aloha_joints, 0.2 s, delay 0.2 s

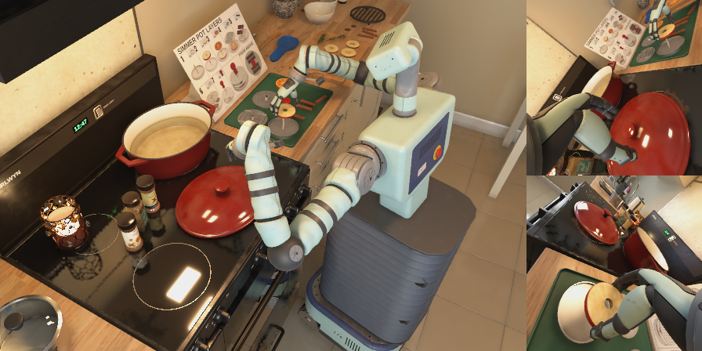R joints 75 32 -38 104 104 -101 35, 476 23 1000, 0 -1 -100, 32 95 -1, 69, tips 12 -1 104, 20 80 106, 5 81 105. L joints -6 78 63 125 142 -123 54, 324 420 1105, 0 0 -100, -96 28 0, 62, tips 13 -2 104, 20 -77 106, 5 -76 105. Torso joints 203. Base. Camera -320 1067 1996, 46 -53 -71, -75 -66 1
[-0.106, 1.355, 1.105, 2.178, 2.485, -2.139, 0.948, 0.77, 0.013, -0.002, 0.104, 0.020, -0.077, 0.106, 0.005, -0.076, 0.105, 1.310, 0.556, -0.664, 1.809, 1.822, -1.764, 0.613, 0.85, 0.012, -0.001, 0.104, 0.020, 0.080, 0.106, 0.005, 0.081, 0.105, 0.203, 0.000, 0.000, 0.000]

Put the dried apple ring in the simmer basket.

[-0.106, 1.355, 1.107, 2.178, 2.487, -2.140, 0.948, 0.77, 0.013, -0.001, 0.105, 0.020, -0.077, 0.106, 0.005, -0.077, 0.105, 1.316, 0.527, -0.666, 1.799, 1.815, -1.763, 0.615, 0.67, 0.012, 0.012, 0.105, 0.019, 0.074, 0.106, 0.005, 0.075, 0.105, 0.203, 0.000, 0.000, 0.000]
